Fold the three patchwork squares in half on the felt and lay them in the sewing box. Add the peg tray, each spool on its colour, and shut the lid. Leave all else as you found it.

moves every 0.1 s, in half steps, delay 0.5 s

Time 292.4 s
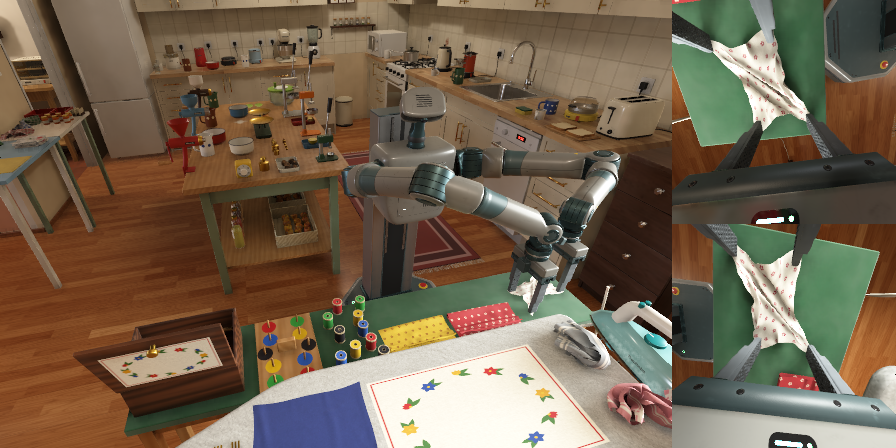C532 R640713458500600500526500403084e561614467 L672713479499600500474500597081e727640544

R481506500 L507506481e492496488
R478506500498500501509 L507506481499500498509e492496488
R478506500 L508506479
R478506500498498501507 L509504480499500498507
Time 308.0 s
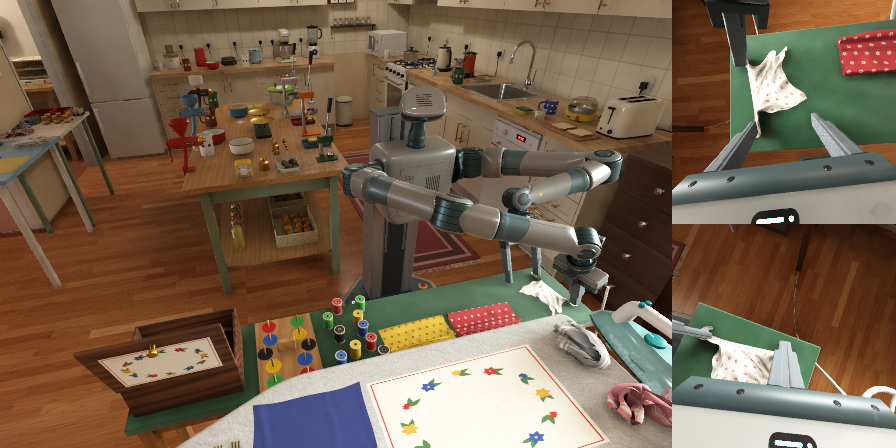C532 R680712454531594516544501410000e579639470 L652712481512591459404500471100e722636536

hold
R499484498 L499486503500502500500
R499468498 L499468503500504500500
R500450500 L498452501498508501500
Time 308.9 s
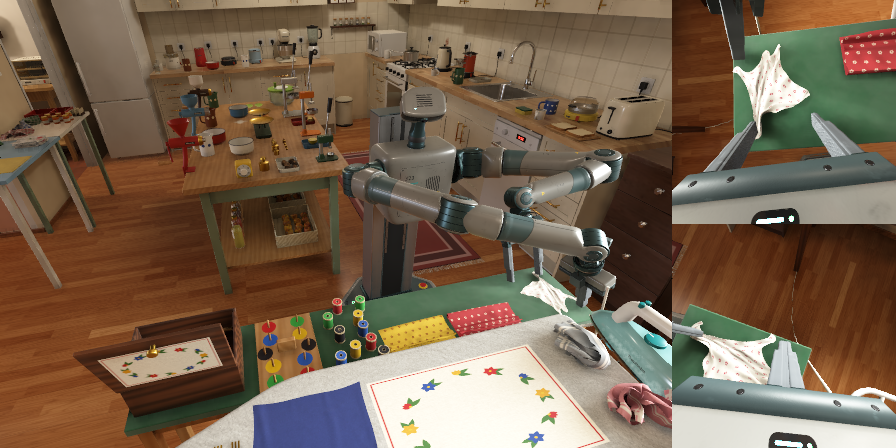C532 R683711452531594515544500410000e583640473 L653710482512591459404500472101e723636538

R466494503502504499500e467482478 L519494500500532500500
R462494503 L523494499500536500491
R457494503502506499500 L525496498500540500500
R453496501501506497500 L527496497497542499490
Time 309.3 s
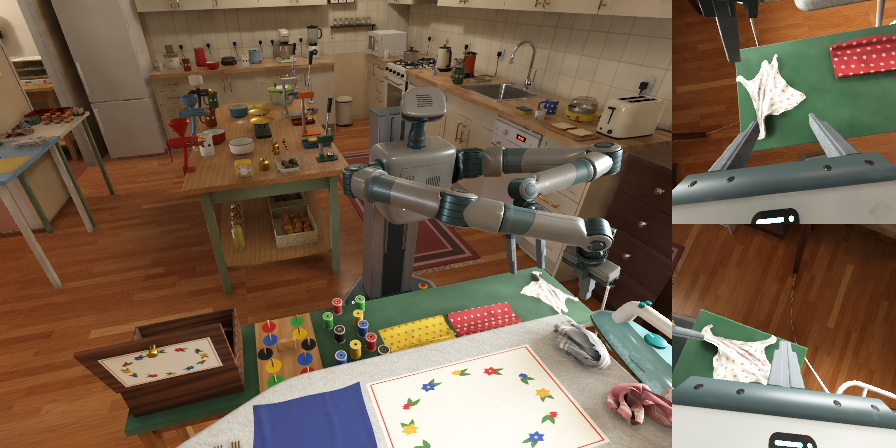C532 R683703452531594515544500410000e582636473 L653703482509591458402499478092e725631542

R452496502501506497500 L527496497497544499500
R453496504501504497500 L528496496497544499491
R457496506502504499500 L526496496500544500500
R459496507502506499500 L522498493500544500493
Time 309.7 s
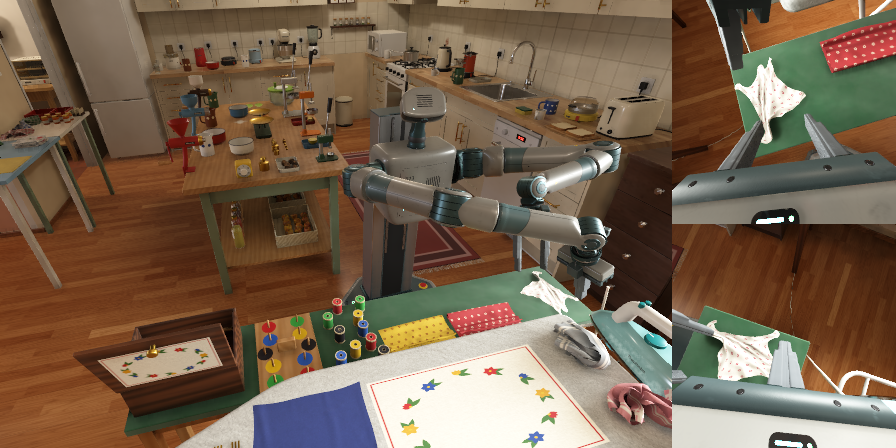C532 R678703452532594514542500409000e576632470 L656702482501591458400499495076e729633551

R465496505 L516498492500544500500e508508528
R469498508501506497500 L511498491499542498492
R476498511502504496500 L505498490499540498500
R481500512502504496500 L501498487499540498492
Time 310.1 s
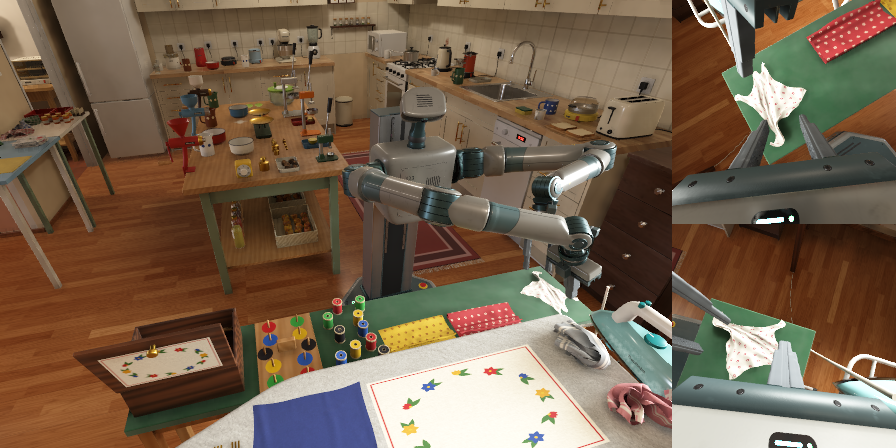C532 R671702452534593513539499408000e566628465 L661702481491590458402499519057e733637561

R484500512 L502500485500540500500
R486502516502504499500 L501502483500542500492
R486504516501506497500 L502504480498544501500
R486504519501506497500 L502504480497546499492
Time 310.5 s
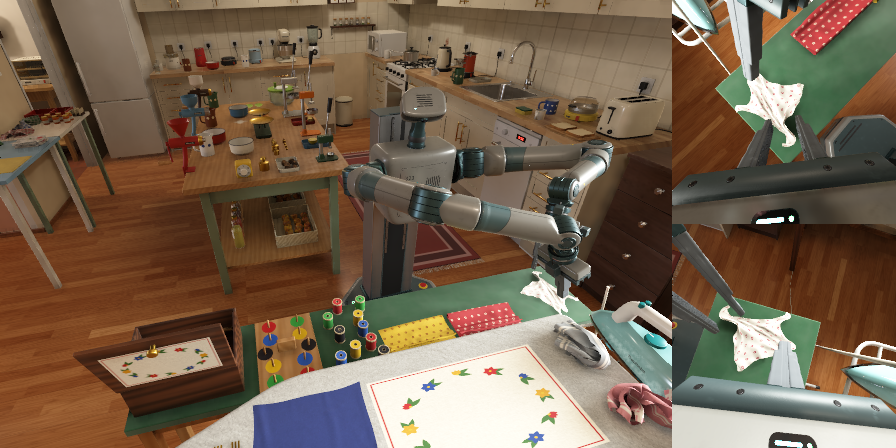C532 R665702452535593513536499407000e559626462 L664702480481590462410499543042e735639567

R485504517501506497500 L502504477497546499500
R486504519501504497500 L502504477499544498493
R487506517502504496500 L502504477500542500500e489500464
R487506517502504496500 L503506479500540500496e489500464
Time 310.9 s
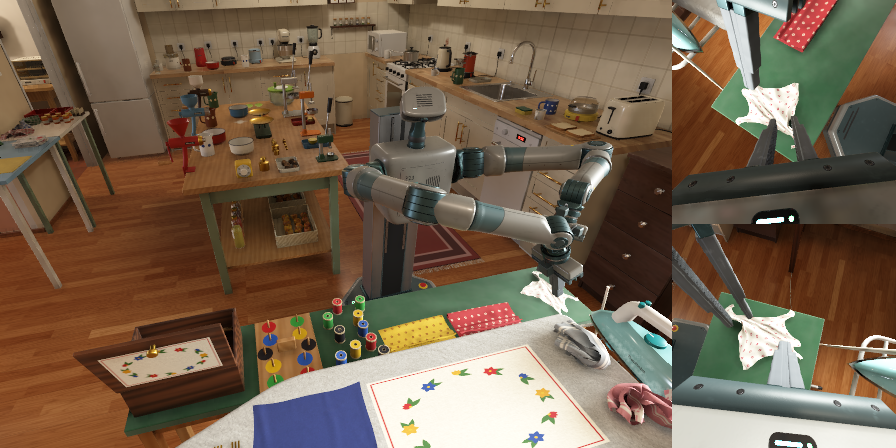C532 R663702454537592513534500406000e555624461 L665702477473590467422499562026e735640567

R489506516 L503504479499538498500e489502464
R491504515501504497500 L503504482499536498495
R492504514 L502504485499530498500
R493502511 L501504487500526500500
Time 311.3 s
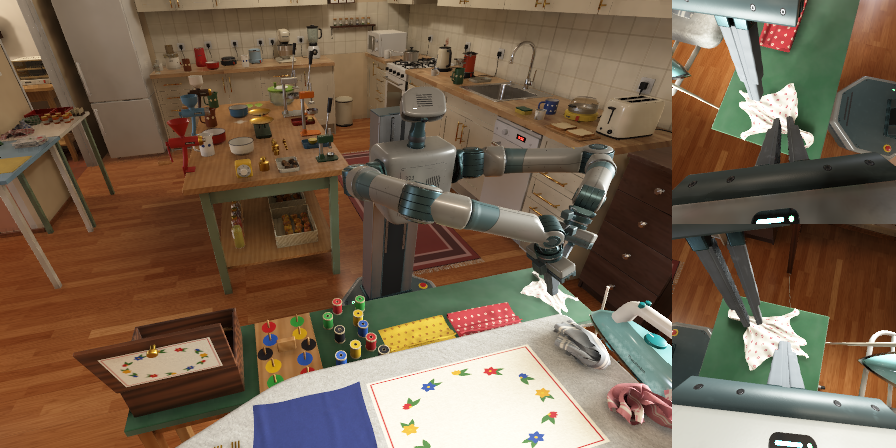C532 R661703457538592512531499405000e552623460 L666703474465590474440500580011e735642563

R494500509 L501502490500518500500
R494500506500502500500 L500502493500512500500
hold
hold
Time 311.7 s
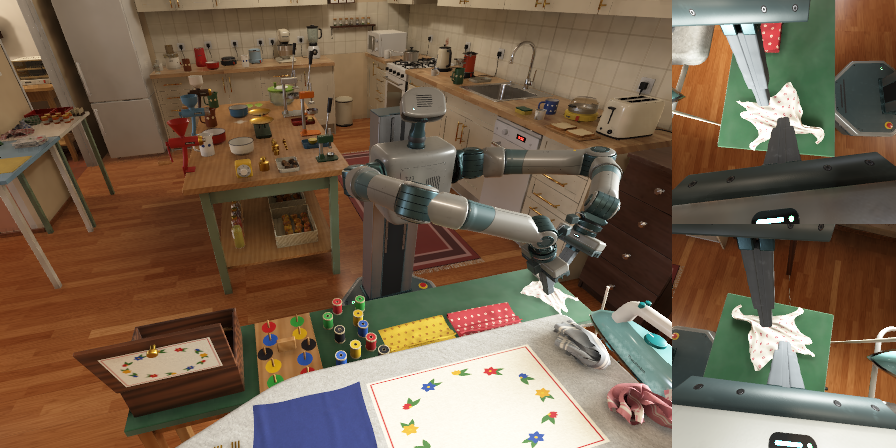C532 R660705459540591512529500404000e550622460 L667705470461590483459500591000e733642557

R497498502
hold
hold
hold
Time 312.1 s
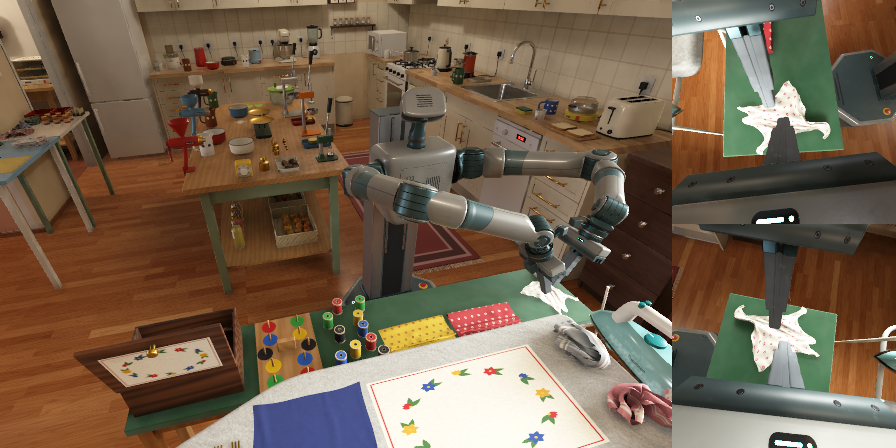C532 R659705461541591512528500404000e549621460 L667705468459590488471500596000e732643553

R500500500 L498500504
R504504500 L498504508
R510512496 L499510513
R511516495 L499516517
R511518495 L498518515
R510518496 L499518513
R506518498 L496518509500502500500
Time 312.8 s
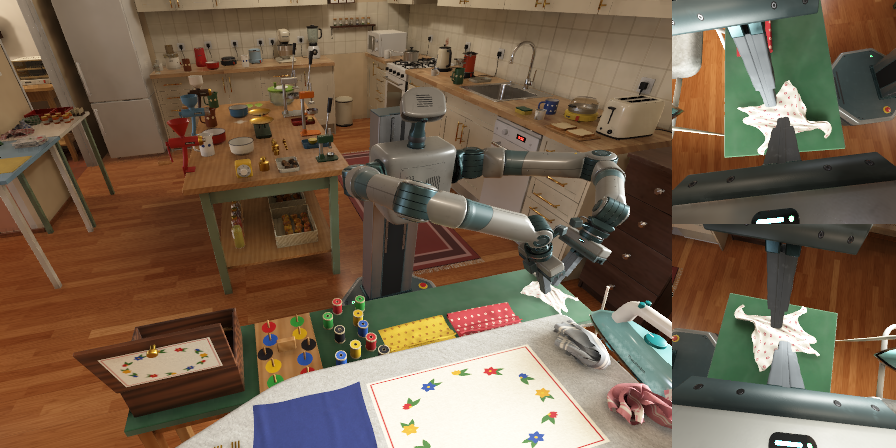C532 R659706461541591511527500404000e549621460 L667706468459590488472500596000e731643553

R502516499 L497516507
R498514501 L498512504
R498510501 L498510501
R497506502
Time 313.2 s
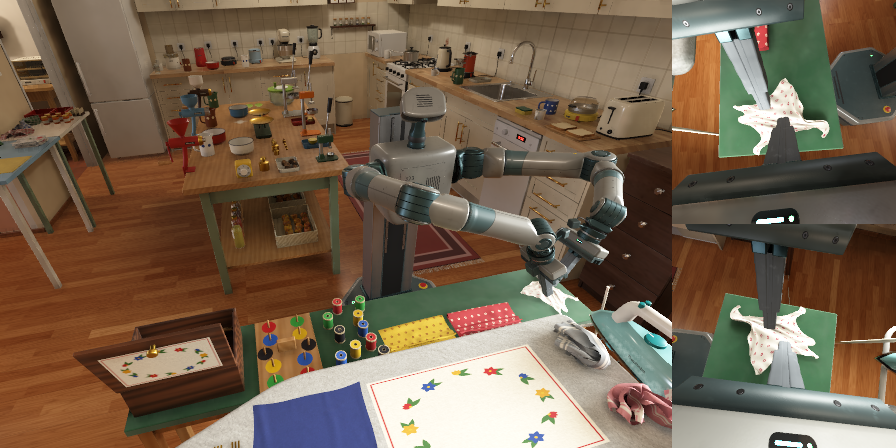C532 R661708460541591511527500404000e551623460 L667708470459590488472500596000e732644555

hold
R494500502
R488500500
R483500499 L500502500
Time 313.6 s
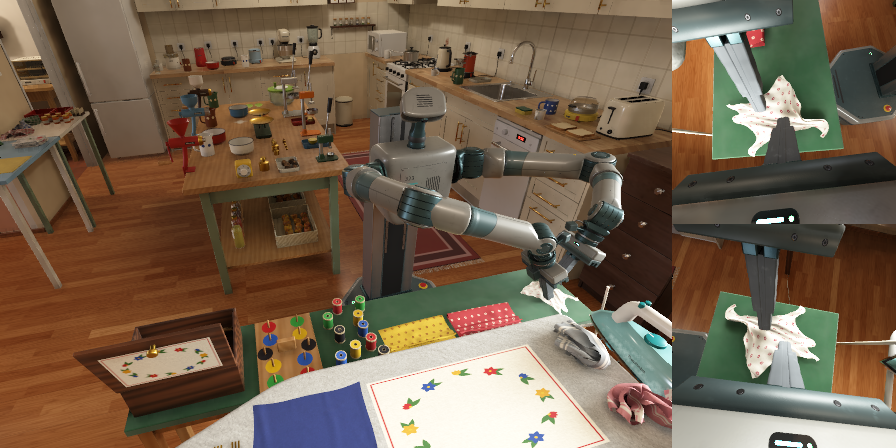C532 R662711459541591511527500404000e552626459 L667711471458590488472500596000e733646555

R477502498
R473502498e481496496 L502502499
R468502499e478494495 L504502500
R463502498e472494494 L504502500
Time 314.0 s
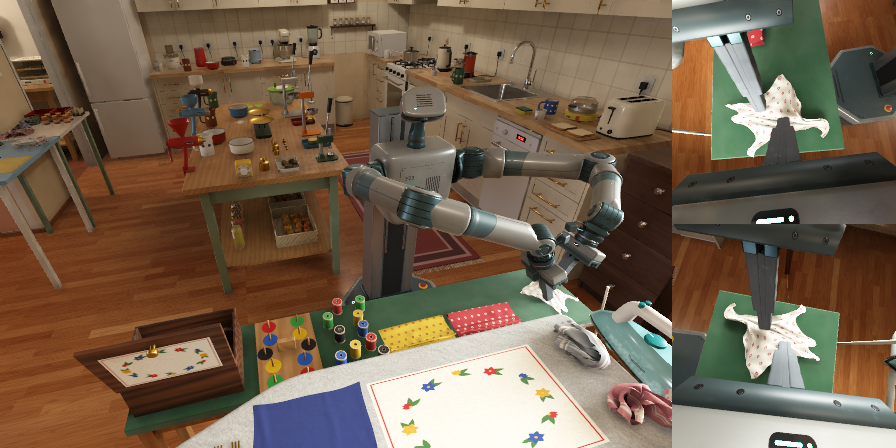C532 R661712459541591511527499404000e552626459 L667712471458590488473500596000e733646555

R460502497e469498492 L504502500
R457502496e466498491 L504502500
R455502496e464496492 L504502500
R455502496 L504502500
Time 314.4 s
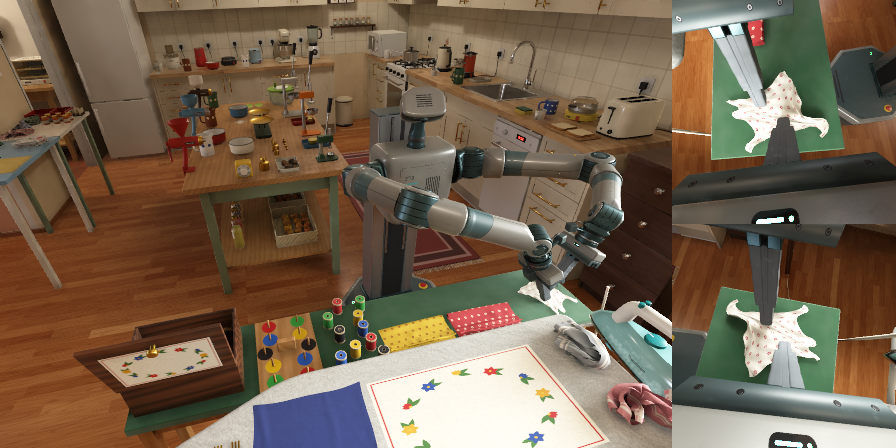C532 R659712459541590511527499404000e549625458 L667712471458590488473500596000e733646555

R455502496 L506502498
R456502497 L506502498
R457502496 L506502498
R460502497 L504502500
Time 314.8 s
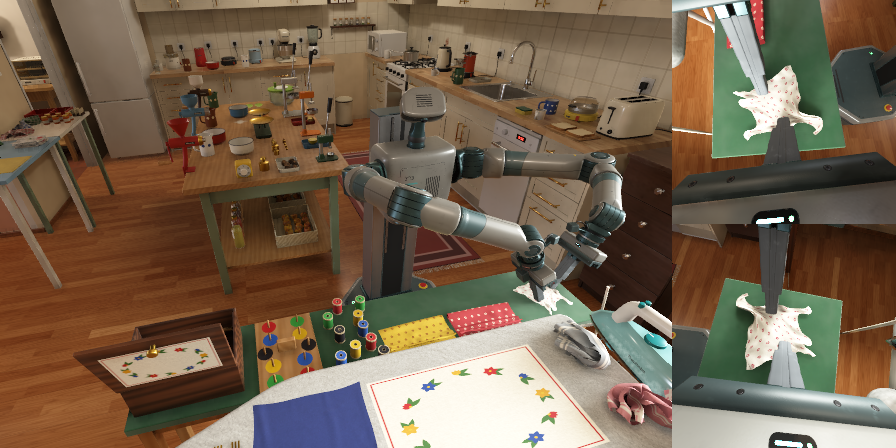C532 R653712459541590511527499404000e544624457 L668712470458590488473500596000e733646555

R463502498 L504502500
R466502498 L504502500
R470502498
R477502498 L503502501
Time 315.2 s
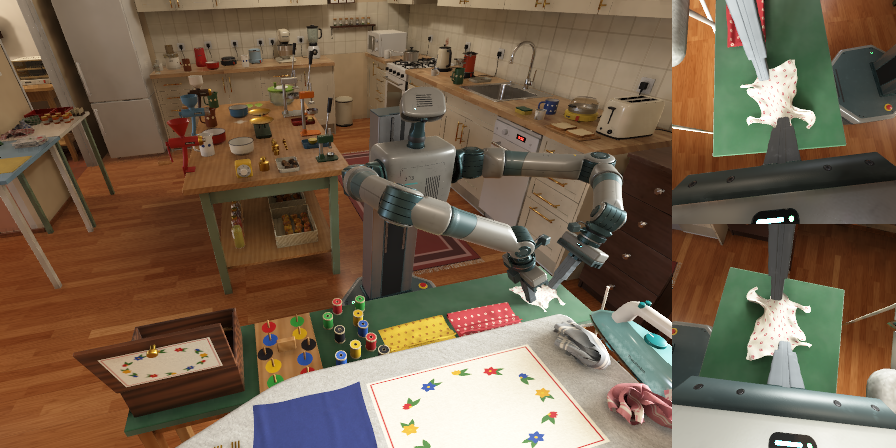C532 R647712458541590511527499404000e538622456 L669712470458590488473500596000e733646555

R483502499
hold
hold
hold
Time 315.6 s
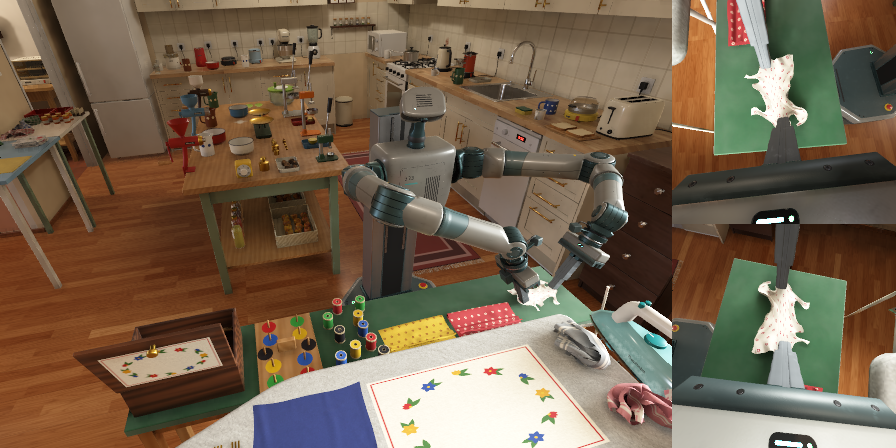C532 R641712457541590511527499404000e533622456 L670712470458590488473500596000e733646555

hold
R496492500 L501492502501500497500
R496482500499500503500 L501482502500500496500
R496470500499500506500 L501470502501500494500
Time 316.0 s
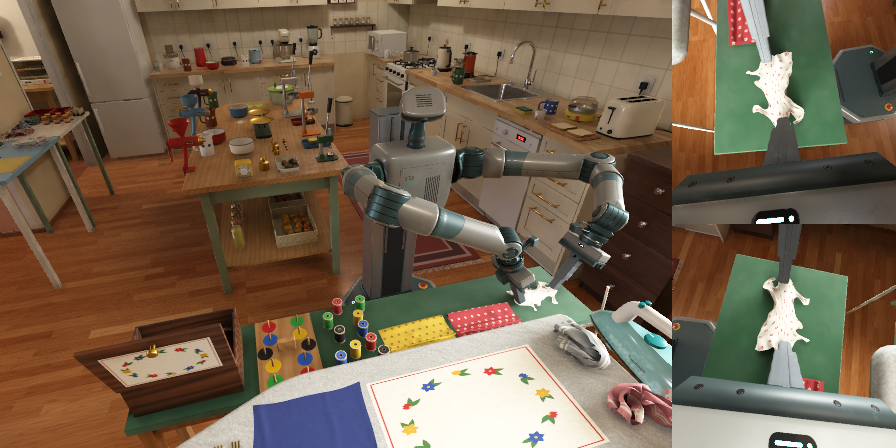C532 R639712457541590511527500404000e531621455 L670712470458590488473500596000e733646555

R497464502497500507510 L497464502502500492510e494472490
R496468505497500514508 L498468504503500486507
R495478508494500520508 L498476504505500478513
R492484514490500530500e568456528 L500484507508500469500
R488490519489500538520e586450538 L501488509511500462521
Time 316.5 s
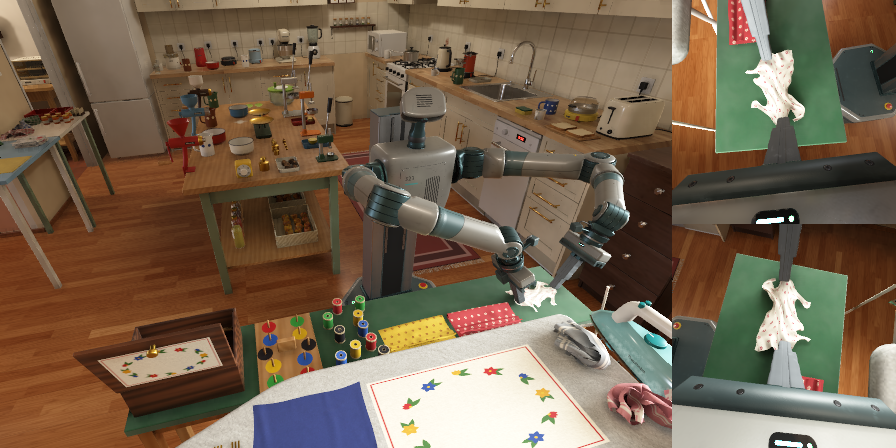C532 R638711457541591511527500404000e530621455 L670710470459590488473500596000e733646555

R487490520487500544500 L502492511513500456500
R485492521487500544506 L502492511513500456505
R487492520490500537500 L503492508510500463500
R488494515491500527500 L502494506508500471500
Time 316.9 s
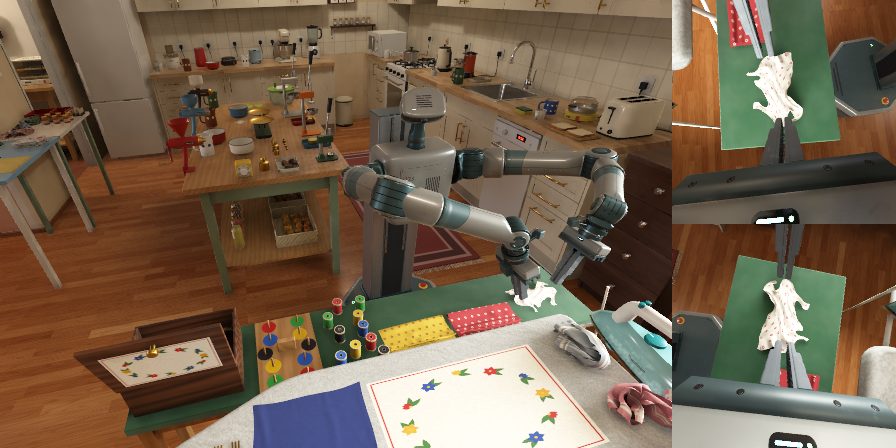C532 R638706457533594509528500404018e533617458 L670706470467594490473500596015e731641554

R492496510 L500494504
R496496505498500508500
hold
L498498501499500498500
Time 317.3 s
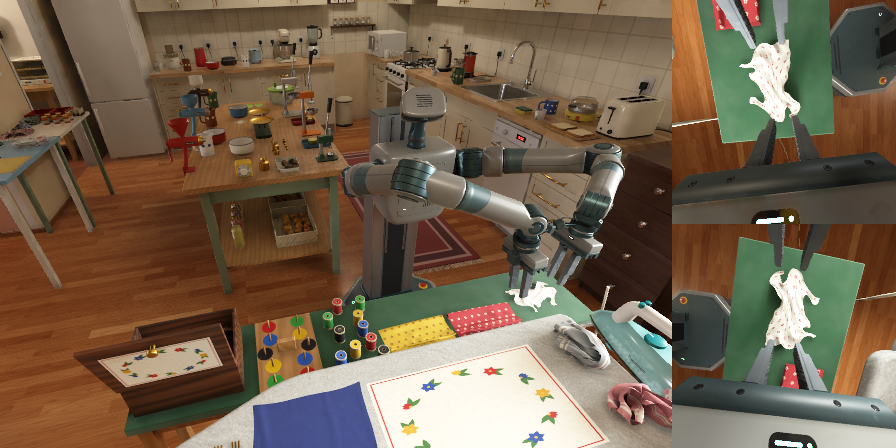C532 R636705460510599503528500404036e547609464 L671705472489599497472500596030e727634545

hold
hold
hold
R498504501499502498500 L492502503500494500500
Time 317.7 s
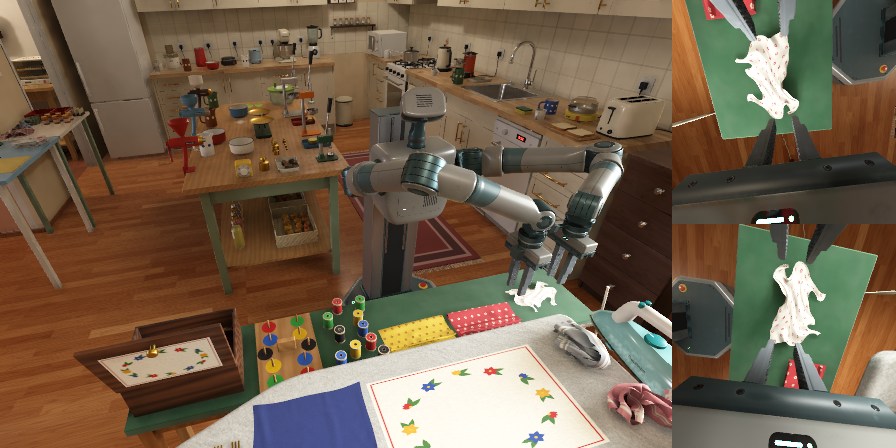C532 R635704462501600500528500404036e555606468 L671704472499600500472500596030e723630540

R499510503499502498497 L488508503502486499497
R501516502 L481516503502478499500
R502522503500502500500 L476522503500472500500
R503524501500504500500 L475526502500472500500
R501526502 L479526501500476500500
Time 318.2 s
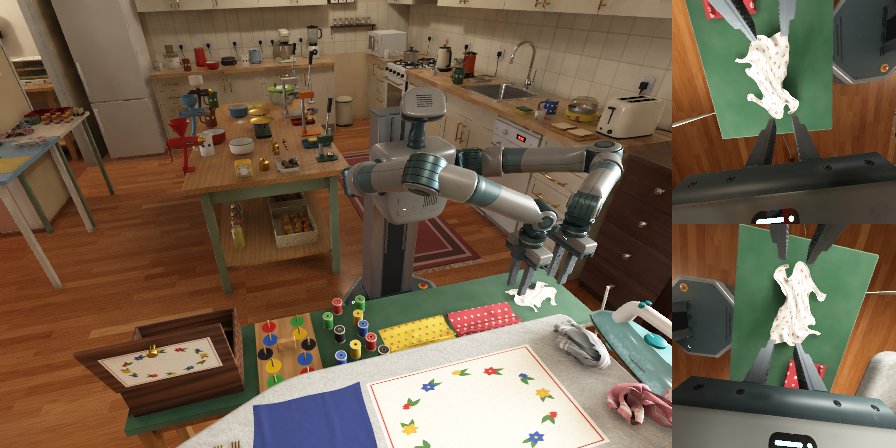C532 R635704462500600500528500404036e555606468 L671704472499600499472501596030e723630540

R500524500 L487522501500484500500
R498522501 L494520502
R498518501 L497518502
R499516503 L498518501
